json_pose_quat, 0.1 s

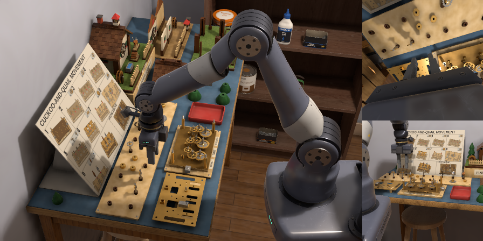R 504 -112 99, -1 -1 -100, -24 -97 1, 31. Camera 461 956 1160, -3 -76 -65, -100 3 0
{"arm": {"position": [0.504, -0.112, 0.099], "rotation": [0.003, 0.993, -0.121, -0.005], "gripper": 0.031}}

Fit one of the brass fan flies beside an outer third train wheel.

{"arm": {"position": [0.535, -0.072, 0.098], "rotation": [0.001, 0.993, -0.121, -0.004]}}
